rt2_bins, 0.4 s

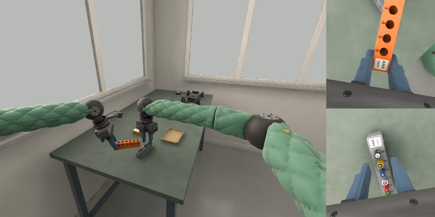R 827 232 59, 0 0 -100, -36 -93 0, 34. L 710 355 98, 14 -31 -94, -92 -39 0, 23. Camera 155 23 541, 91 16 -38, 18 -98 0

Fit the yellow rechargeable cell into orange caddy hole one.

0 128 128 121 128 128 128 177 128 128 128 128 128 128 255
